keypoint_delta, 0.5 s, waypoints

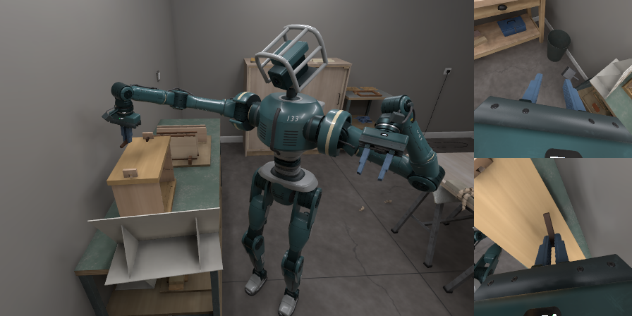R -463 466 994, -14 99 8, -96 -15 21, 9. L 363 377 592, -43 70 -57, -79 1 61, 42. Base. Camera 840, 0 49 87, 100 0 0

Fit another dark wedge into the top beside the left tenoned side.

R534549424523498488539507471 L500500500 B500500500
